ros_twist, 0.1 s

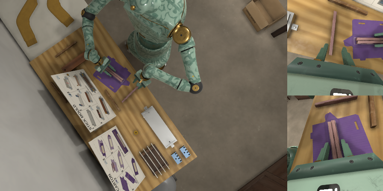R 500 -6 19, 0 72 -70, 100 0 0, 38. L 459 195 67, 51 -12 -85, -20 -98 1, 44. Base. Camera 559 317 1528, -5 -3 -100, -62 78 1

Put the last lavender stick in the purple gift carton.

right_twist: {linear: {x: 0.000, y: 0.000, z: 0.000}, angular: {x: 0.00, y: 0.00, z: 0.00}}
right_gripper: {position: 0.038}
left_twist: {linear: {x: -0.004, y: 0.011, z: 0.000}, angular: {x: 0.02, y: 0.04, z: 0.07}}
left_gripper: {position: 0.044}
cmd_vel: {linear: {x: 0.000, y: 0.000}, angular: {z: 0.00}}
